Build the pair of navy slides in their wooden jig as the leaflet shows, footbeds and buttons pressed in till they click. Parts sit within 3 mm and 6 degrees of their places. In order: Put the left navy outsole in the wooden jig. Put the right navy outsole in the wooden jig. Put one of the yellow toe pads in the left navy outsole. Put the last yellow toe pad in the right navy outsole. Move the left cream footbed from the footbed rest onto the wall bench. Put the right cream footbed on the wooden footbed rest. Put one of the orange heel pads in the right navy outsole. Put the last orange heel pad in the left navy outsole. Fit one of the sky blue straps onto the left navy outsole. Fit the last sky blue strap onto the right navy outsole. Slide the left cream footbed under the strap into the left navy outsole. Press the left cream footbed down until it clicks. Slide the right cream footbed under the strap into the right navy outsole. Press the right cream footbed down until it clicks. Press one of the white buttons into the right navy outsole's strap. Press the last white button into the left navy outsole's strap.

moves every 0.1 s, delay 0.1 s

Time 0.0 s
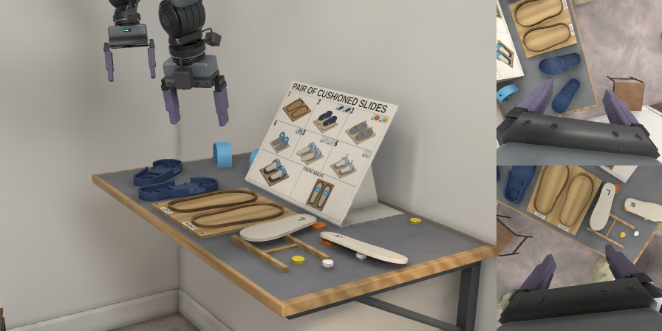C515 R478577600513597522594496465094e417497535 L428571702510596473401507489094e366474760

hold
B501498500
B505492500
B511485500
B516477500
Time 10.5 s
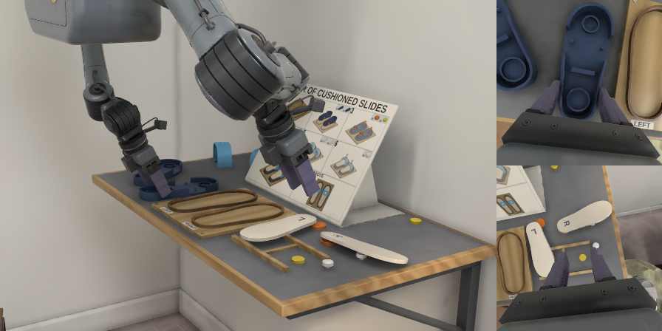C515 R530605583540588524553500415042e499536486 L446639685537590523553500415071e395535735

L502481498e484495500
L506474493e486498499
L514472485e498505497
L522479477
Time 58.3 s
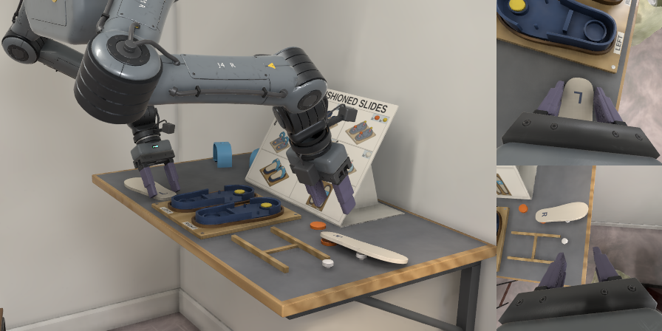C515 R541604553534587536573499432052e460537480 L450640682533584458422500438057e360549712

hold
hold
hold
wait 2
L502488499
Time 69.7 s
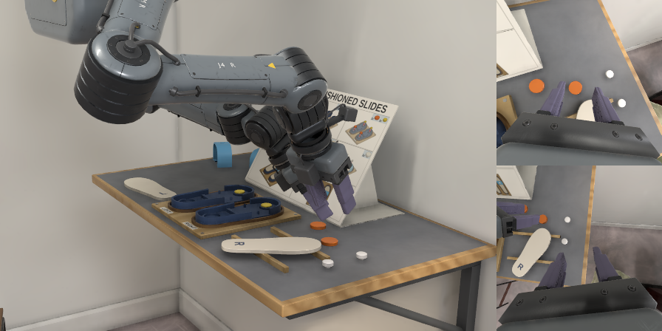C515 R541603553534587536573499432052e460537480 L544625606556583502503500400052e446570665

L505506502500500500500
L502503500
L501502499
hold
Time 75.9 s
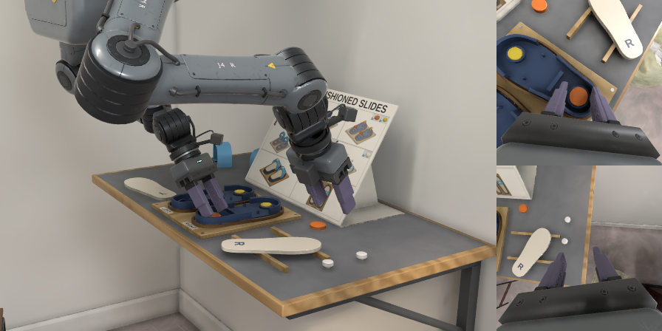C515 R541604553534587536573499432052e460537480 L485635631547583470446500416045e394568706

hold
hold
hold
hold
R500502510e502513507 L500489501
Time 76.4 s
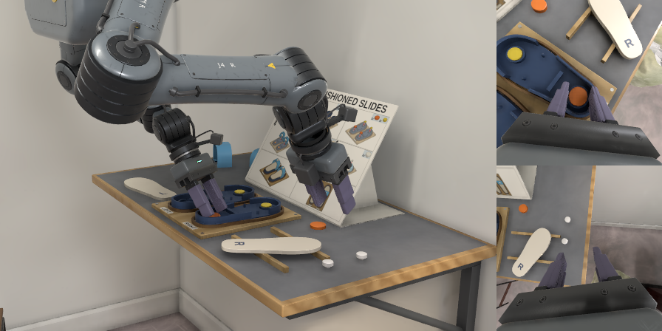C515 R541604553534587536573499432052e460537480 L484635630547583470446500416040e394568706

R501505523501500500500e505525514 L501478503
R502508537e513527516 L501471511
R502511545501500499500 L501470519500500501540
R502511549 L502476530500500501540
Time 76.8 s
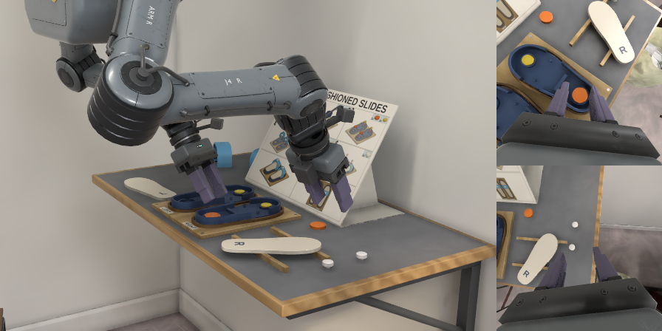C515 R541606565535586537573500432052e463545485 L484625633547583470446500416040e394566709

R501511550 L502485541501500501540
R501511550501500499500e517531529 L502491546501500501540
R501511550502500499500e510532534 L502494548501500501540
R500511550e509529535 L501496550501500502533
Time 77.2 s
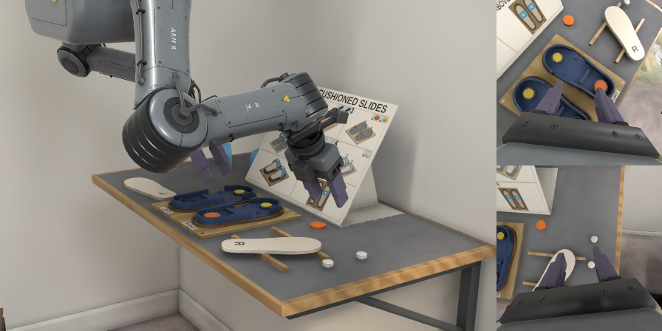C515 R542612587536585538573500432052e473558495 L486618651546584471446500416068e393557718

R501511549501500499500e508525535 L501496550
R502511548e507522533 L502496550500500501500
R501512547501500499500e510518531 L502497551501500501500
R501512546e513514528 L502496551501500501500
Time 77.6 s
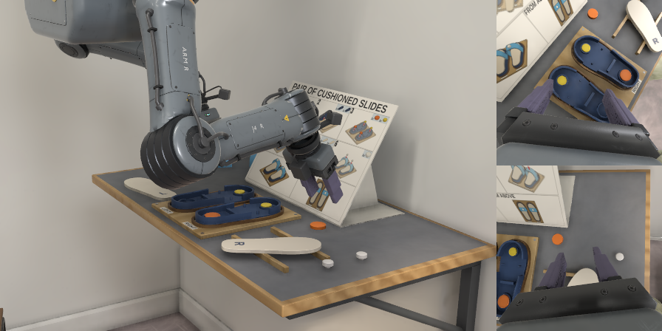C515 R543617609537584539573500432052e477569511 L486617674544585472446500416094e389547727

R501514544501500499500e516510525 L502496550501501502500
R501516540501500499500e518507522 L502496550
R501518533e516505520 L502497550501500501500
R501516522501500499500e511503514 L502497550
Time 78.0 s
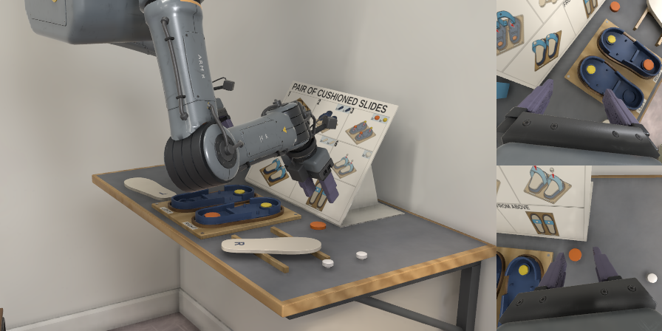C515 R543623628538584540573500432052e484574523 L487615696542586472445500416094e387538732

R501513511 L502497550501500501500
R500508504 L502496550501500502500
R500504501 L502496549
R500502500 L502497547501500501500
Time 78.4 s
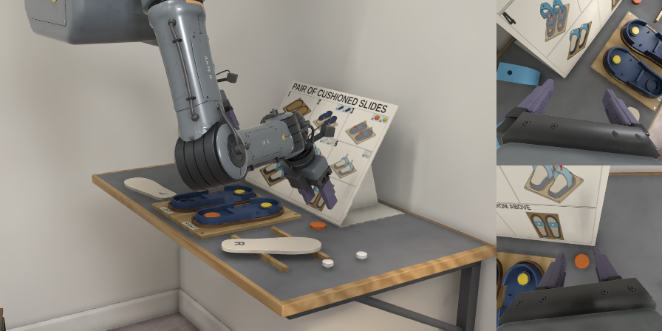C515 R543628633538583540573500432052e487575528 L488613719541587473445500416094e388533735

L501498543
L501498532501500501500
L501498521
L501499510
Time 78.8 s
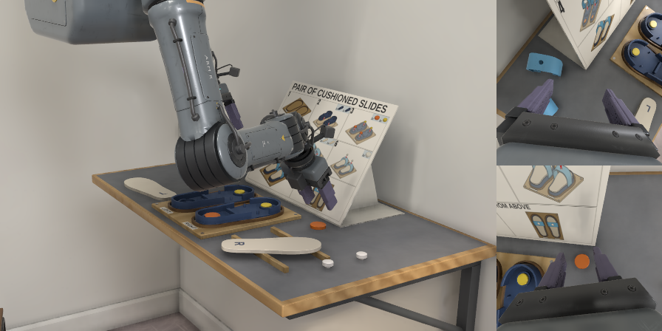C515 R543629633538583541573500432052e487575527 L489612735540588474445500416094e391531736

L500500503
hold
hold
R500508500
R501516500
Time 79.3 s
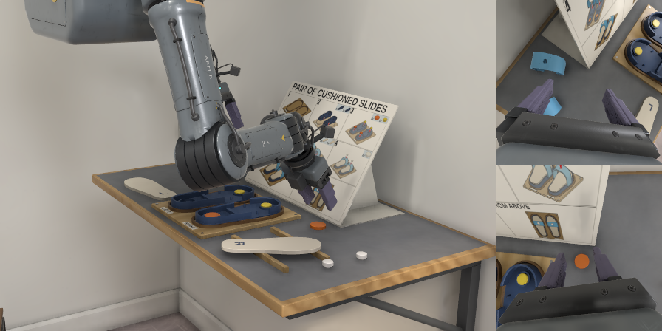C515 R543629633538583540573500432052e487575527 L489612737539588474445500416094e392531737

R501519500
R500518500
R500516500
R500513500
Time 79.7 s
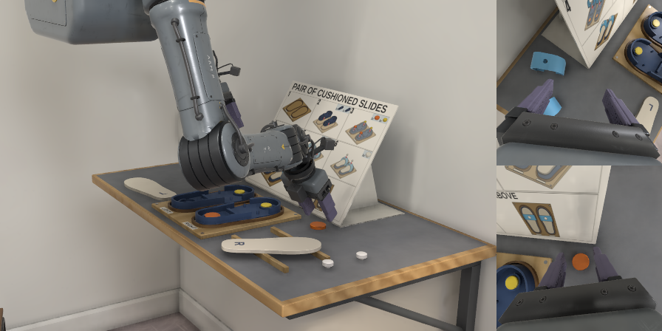C515 R543636633538583540573500432052e489575528 L489612737539588474445500416094e392531737

R500507500
hold
R500500499
R500500499500500500479
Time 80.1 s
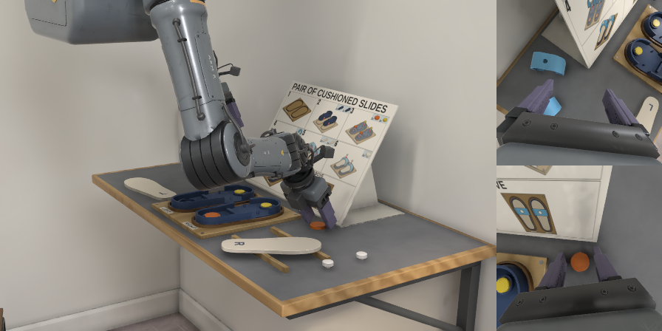C515 R543640633538583541573500432052e489575528 L489612737539588474445500416094e392531737

hold
hold
hold
hold
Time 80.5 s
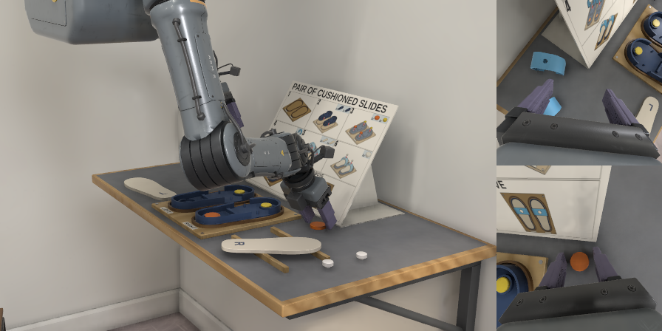C515 R543640633538583541573500432043e489575528 L489612737539588474445500416094e392531737

hold
hold
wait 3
R499488501e495501499
R495476502500499501500
